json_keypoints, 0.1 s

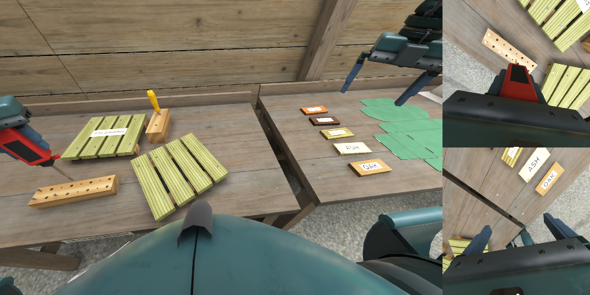R 421 -443 317, 1 1 -100, -64 -77 -1, 110. L 414 438 227, 0 0 -100, 47 -88 0, 42. Base. Camera 108 -9 503, 67 -8 -73, -12 -99 0
{"right": {"points": [420.0, -444.2, 436.6, 462.4, -393.1, 317.3, 379.6, -493.3, 315.8]}, "left": {"points": [414.4, 438.3, 347.4, 428.9, 410.7, 227.5, 399.8, 465.2, 227.3]}, "base": [0.0, 0.0, 0.000]}

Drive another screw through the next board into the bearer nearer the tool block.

{"right": {"points": [420.0, -444.4, 436.5, 462.3, -393.3, 317.3, 379.5, -493.5, 315.8]}, "left": {"points": [400.0, 475.0, 343.4, 412.0, 452.2, 223.4, 387.6, 497.8, 223.4]}, "base": [-0.1, -0.2, 0.000]}
